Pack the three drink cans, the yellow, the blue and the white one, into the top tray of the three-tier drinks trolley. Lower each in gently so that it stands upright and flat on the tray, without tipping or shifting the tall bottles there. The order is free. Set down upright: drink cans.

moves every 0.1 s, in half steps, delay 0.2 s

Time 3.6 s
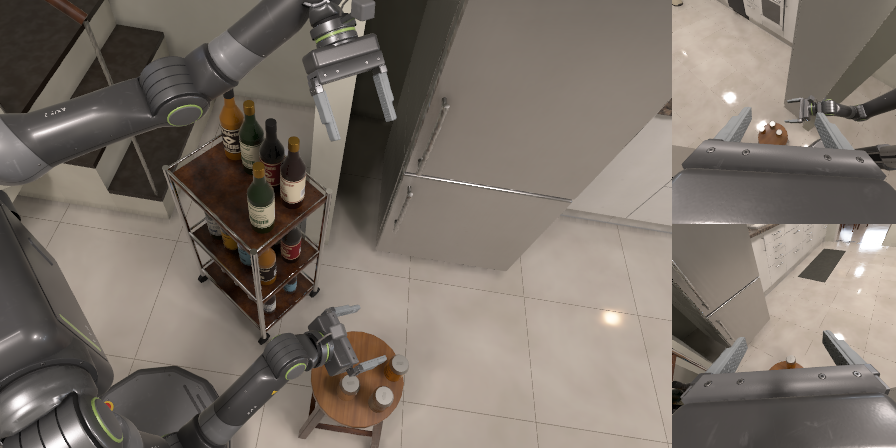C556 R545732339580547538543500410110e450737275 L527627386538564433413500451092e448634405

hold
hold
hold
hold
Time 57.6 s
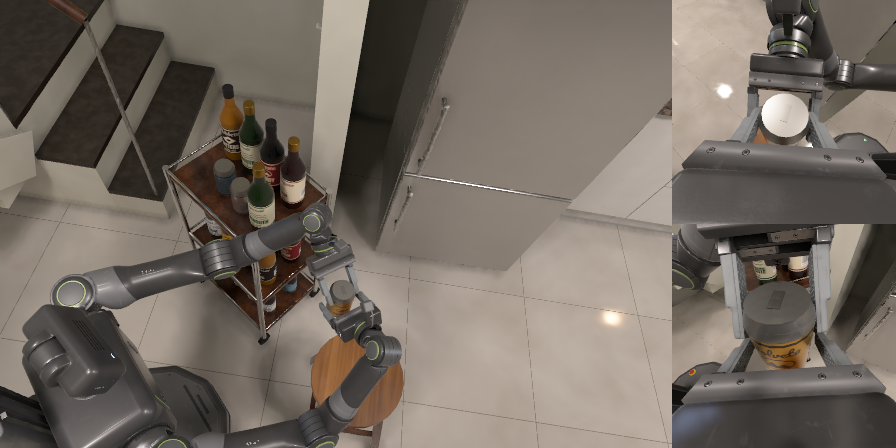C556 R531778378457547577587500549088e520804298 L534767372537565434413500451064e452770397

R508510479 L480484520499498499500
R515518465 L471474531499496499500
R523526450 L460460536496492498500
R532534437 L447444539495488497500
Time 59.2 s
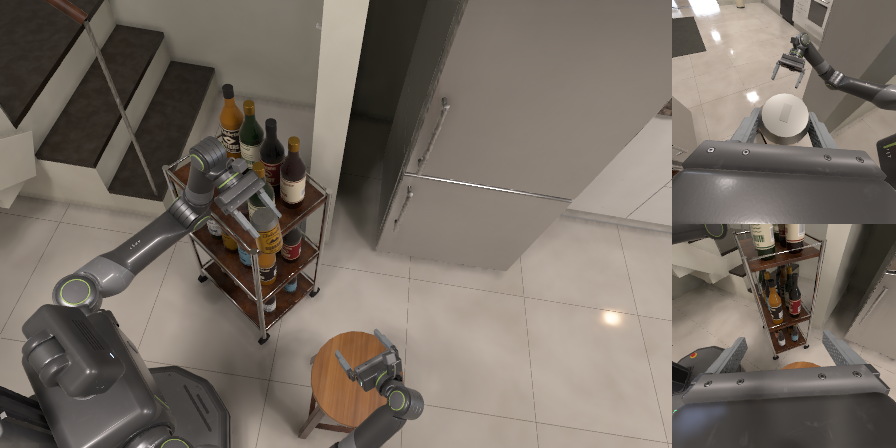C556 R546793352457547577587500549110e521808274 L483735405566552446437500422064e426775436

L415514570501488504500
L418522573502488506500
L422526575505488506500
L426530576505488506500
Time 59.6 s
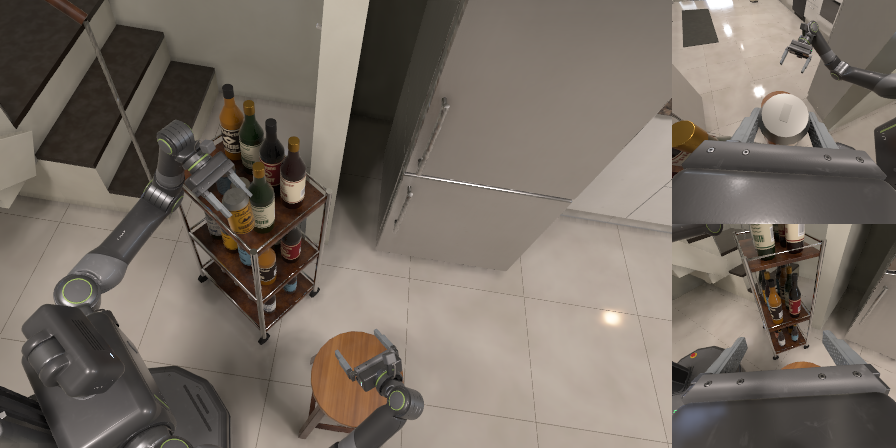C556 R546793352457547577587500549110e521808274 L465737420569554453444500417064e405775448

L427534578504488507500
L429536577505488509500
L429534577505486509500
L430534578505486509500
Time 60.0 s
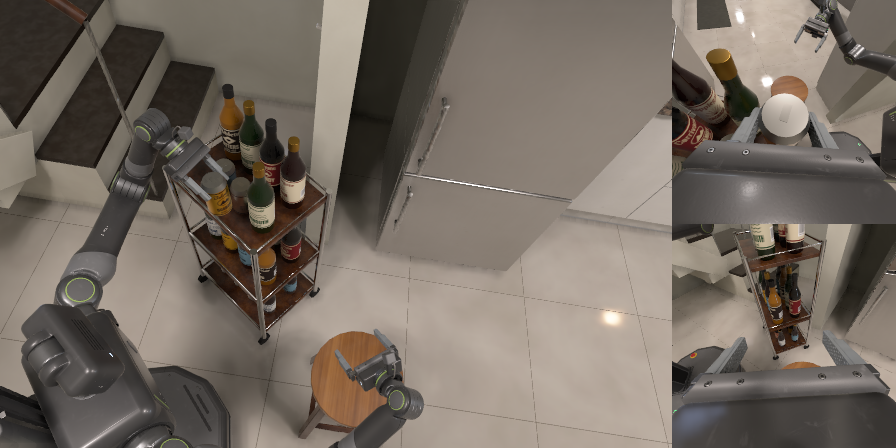C556 R545793353457547577587500549110e521808274 L448745437570560461452500413064e380777455

L432534577504486510500
L434534580504486510500
L439536581504486507500
L444538585502484506500
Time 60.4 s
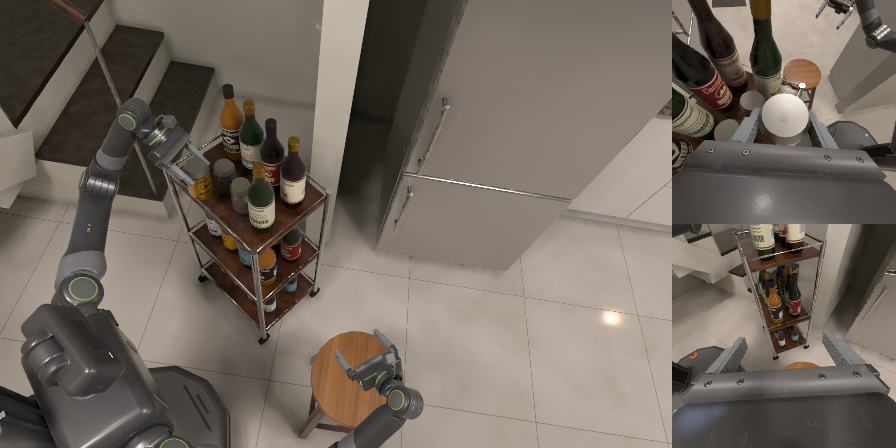C556 R545792353457547577587500549110e521808274 L433753454569566470461500408064e358776455

L458540588501482504500
L476540588501482501500
L498544585501482499500
L520544576499482496500
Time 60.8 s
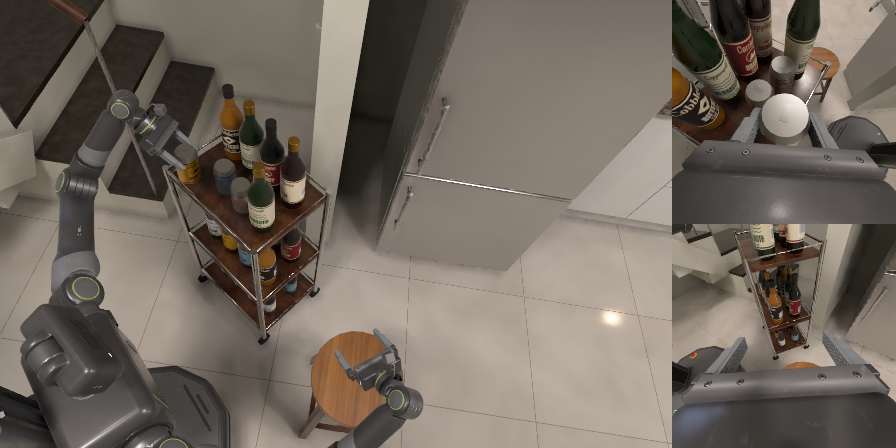C556 R545792353457547577587500549110e521808274 L423762474570569480473500404064e345776452

L532544560499484493500
L536540543499488493500
L530536527500492494500
R499498496 L522532515499494496500
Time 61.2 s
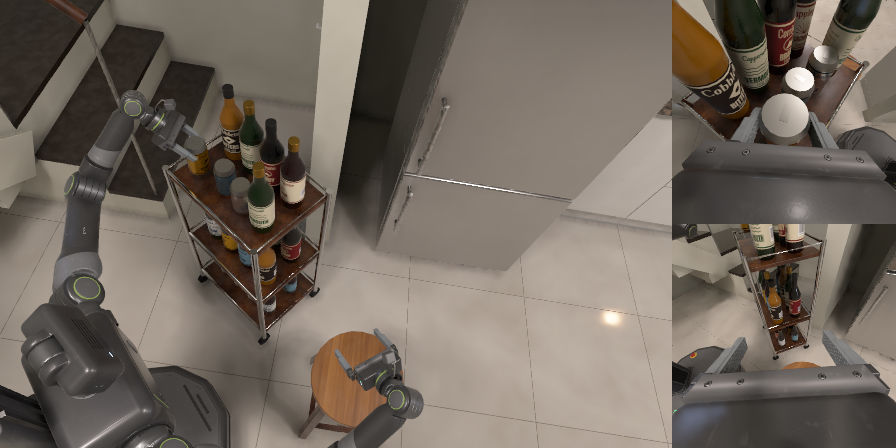C556 R545793353457547577587500549110e521808274 L427773490574566488484500401064e348781453

L512524505
L506516500
L500506497501500499500
L499500496
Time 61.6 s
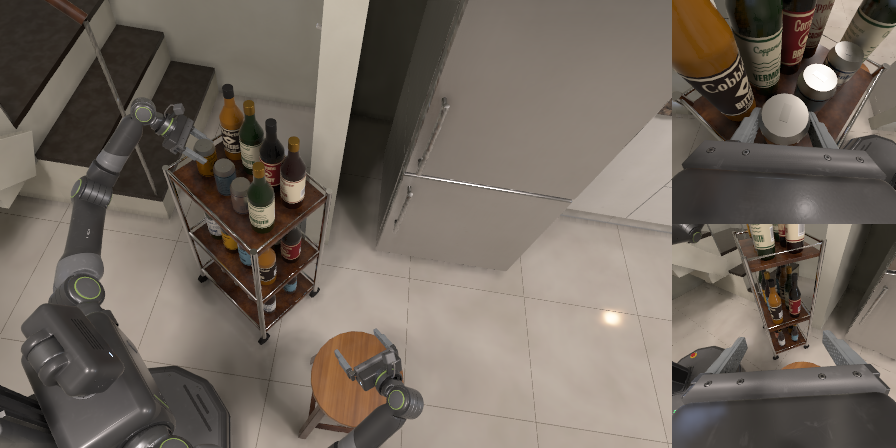C556 R545792353457547577587500549110e521808274 L431780494576565490488499401064e350786453

L499496496
hold
hold
hold
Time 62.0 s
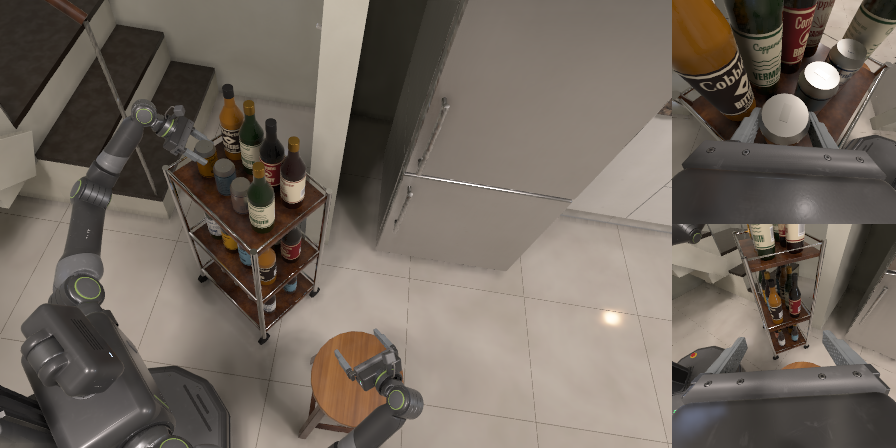C556 R545792353457547577587500549110e521808274 L431781494576564491488500401064e350787453

hold
R499500496 L502494493
R500500494
hold
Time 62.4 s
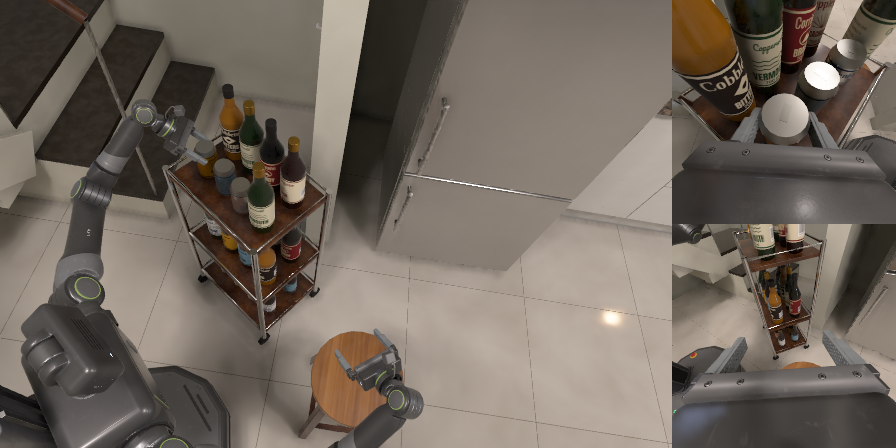C556 R545792353457547577587500549110e521808274 L431781494576564490488500401064e350787453

hold
L499496496
hold
L500498497
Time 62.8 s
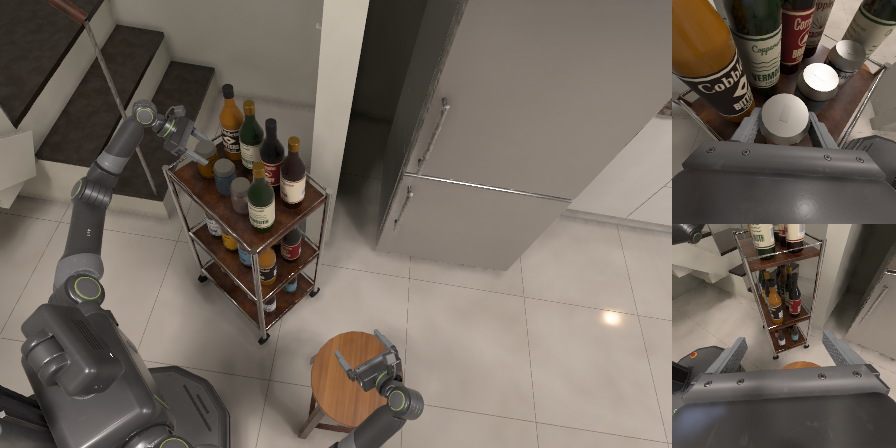C556 R546793352457547577587500549110e521808273 L431781494576564490488500401064e350787453

L499502499
L497504497
L497504497
L499504496
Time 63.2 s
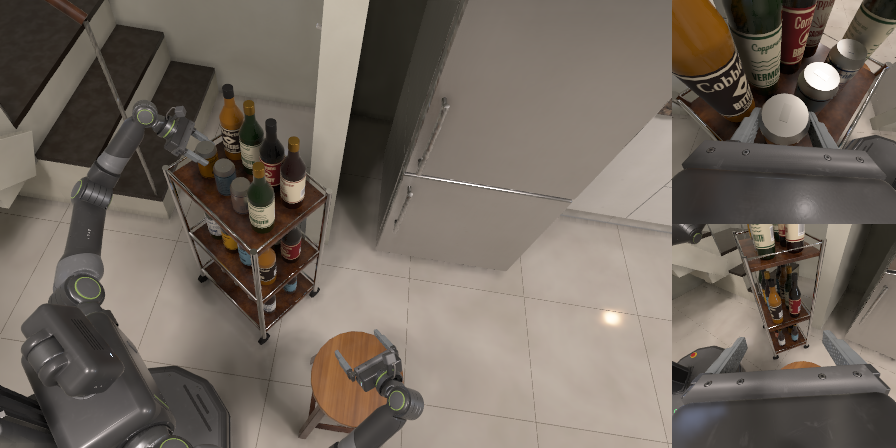C556 R546793352457547577587500549110e521808273 L431782494576564490488500401064e350787453

L500504497
L499504499
L497506497
L497508497
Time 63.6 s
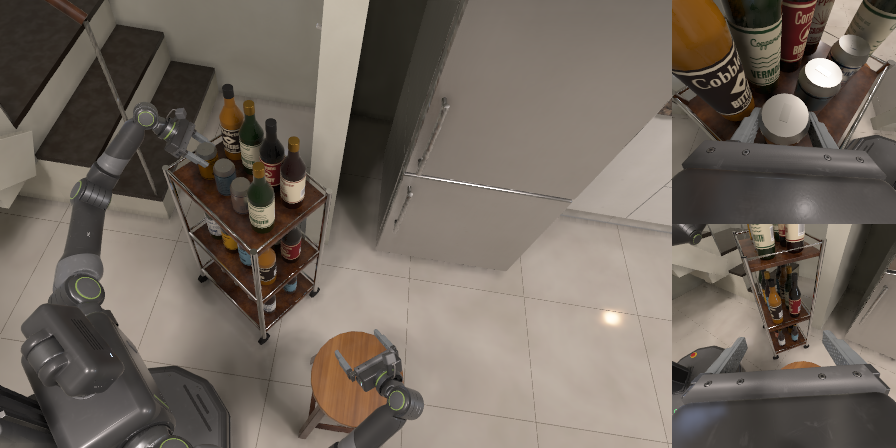C556 R546793352457547577587500549110e521808273 L432784494576564490488500401064e350788453

L499496499
hold
hold
hold
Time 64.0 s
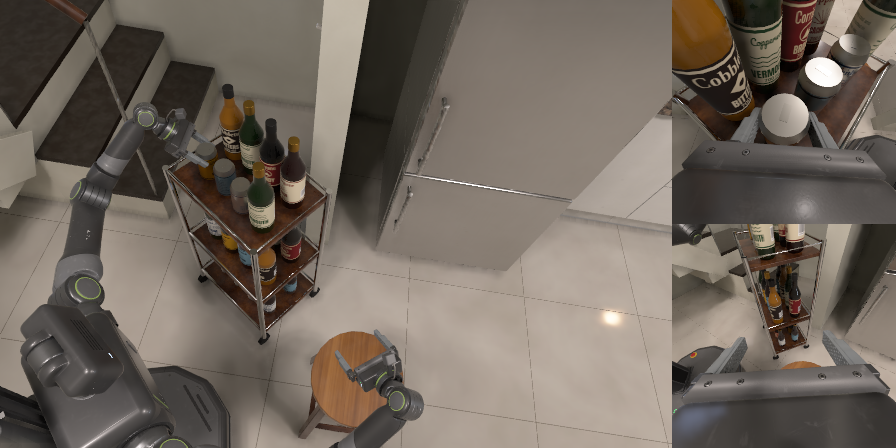C556 R546793352457547577587500549110e521808273 L432784494576564491488500401064e349788453

hold
hold
L499498496500500500520
hold
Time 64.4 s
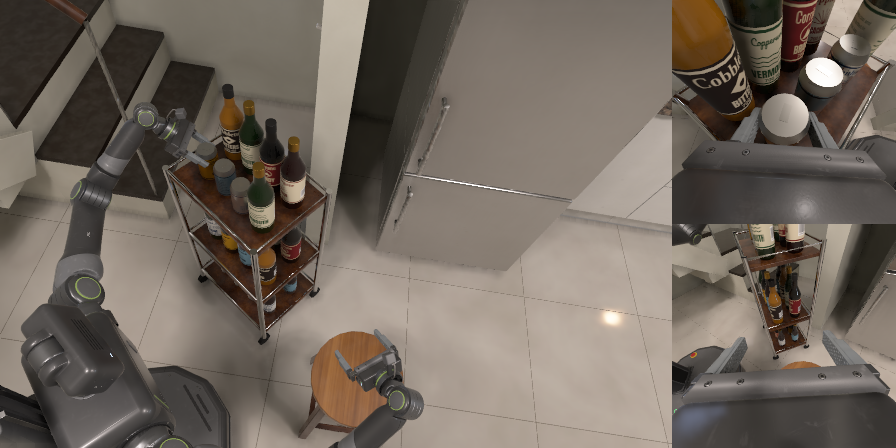C556 R546793352457547577587500549110e521808274 L432784494576564491488500401064e350788453

hold
hold
L499498496500500500500
hold
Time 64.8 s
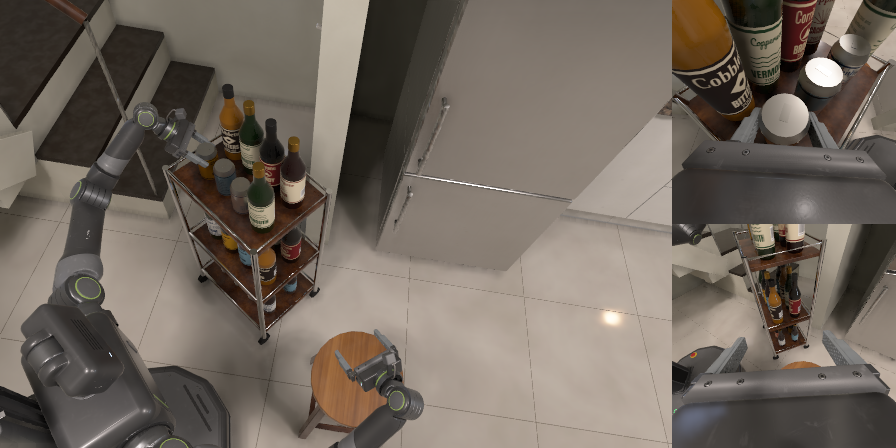C556 R546793352457547577587500549110e521808274 L432784494576564491488500401067e349788453

hold
hold
L496496498
L492490500
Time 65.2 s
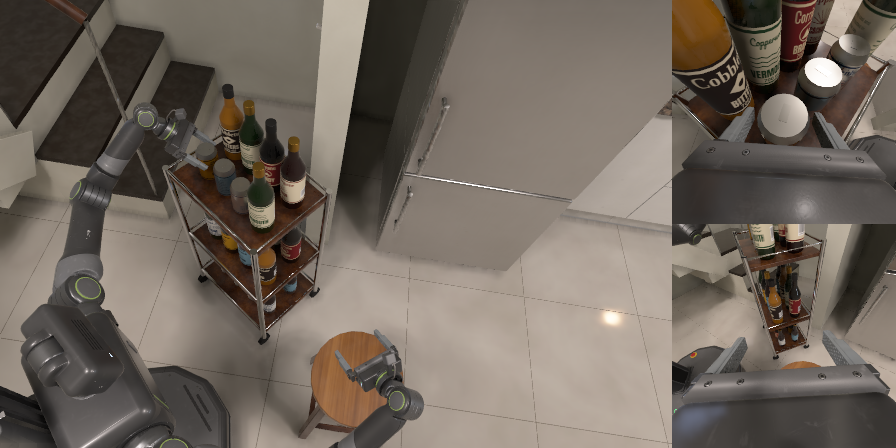C556 R546793352457547577587500549110e521808273 L432784494576564491488500401084e349789453

L483482499501500501500
L467472500
L452464503501498504500
L435458505501498507500
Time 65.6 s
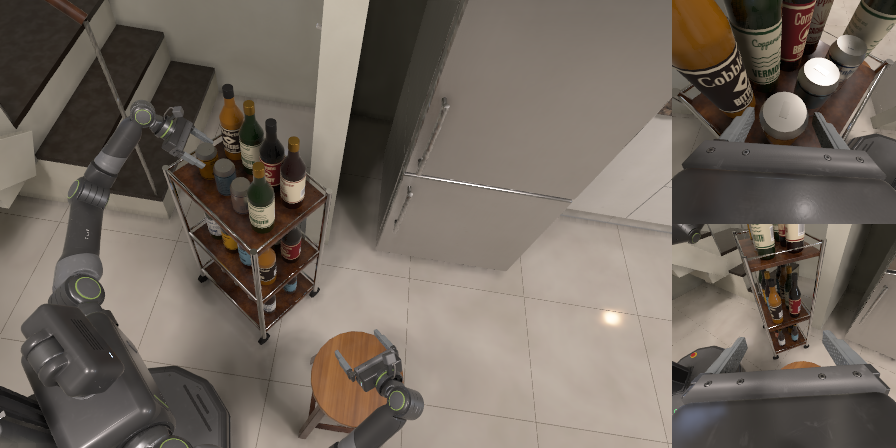C556 R546793352457547577587500549110e521808274 L429781494576565491488500401084e348787453

L428454503501498507526
L430456503501498507500
L440462502501500507500
L453470502
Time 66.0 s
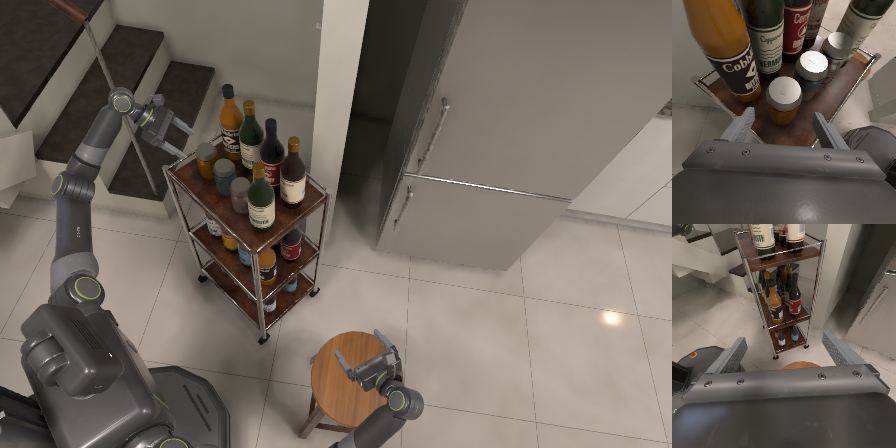C556 R545793352457547577587500549110e521808274 L415772495573568493490500401084e341779451

L463478501500500503500
L475484499
L487490498
L495496497
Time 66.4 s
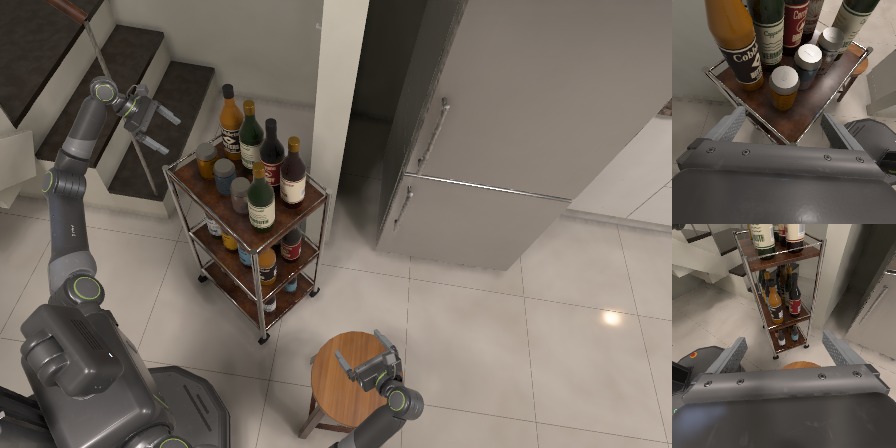C556 R546793352457547577587500549110e521808274 L405766496571570492489500401110e338773450

L497498497
hold
hold
hold
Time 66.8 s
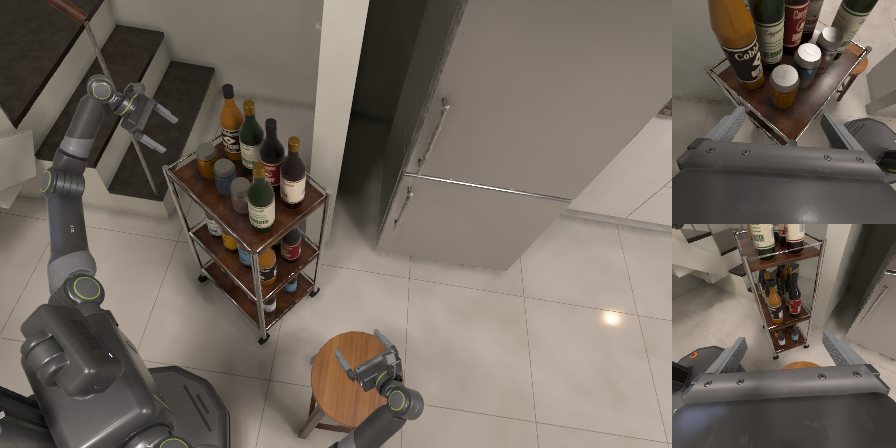C556 R546793352457547577587500549110e521808274 L404766496570571493490500401110e337772450

hold
hold
hold
hold
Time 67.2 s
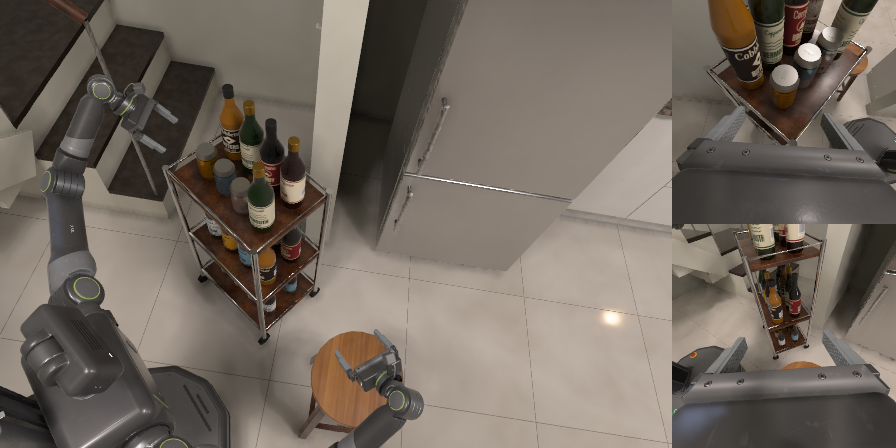C556 R545793352457547577587500549110e521808274 L404766496570571493490500401110e337772450

hold
hold
hold
hold
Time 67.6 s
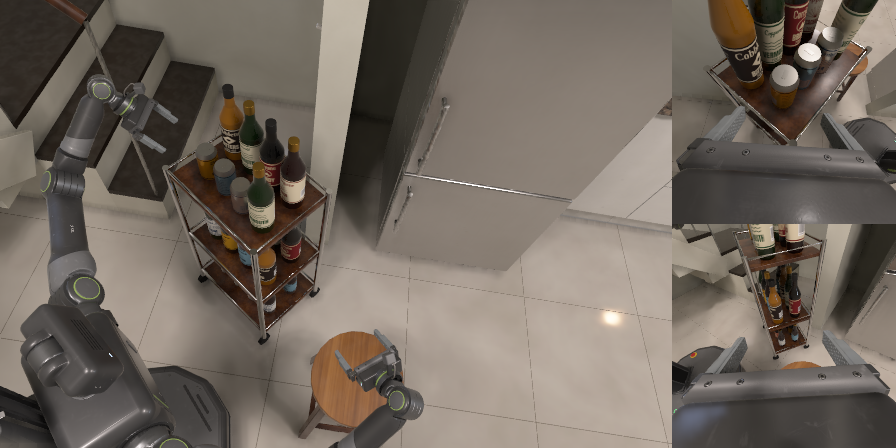C556 R545793352457547577587500549110e521808274 L404766496570571493489500401110e337772450

hold
hold
hold
hold
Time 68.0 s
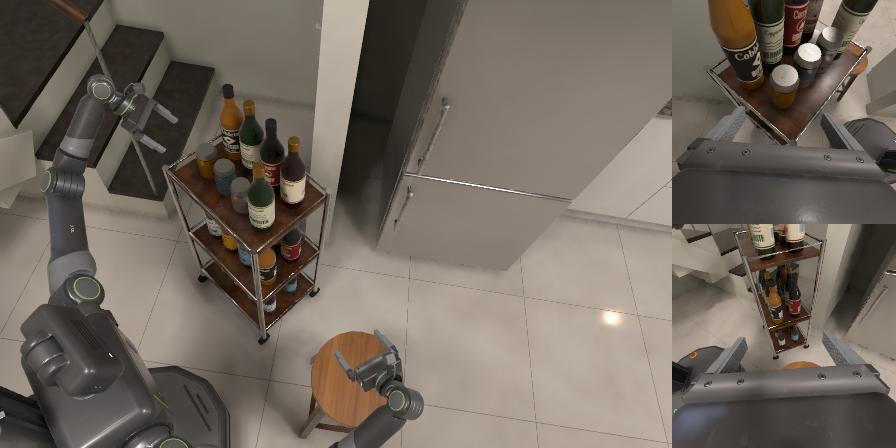C556 R546793352457547577587500549110e521808274 L404766496570571493489500401110e337772450

done
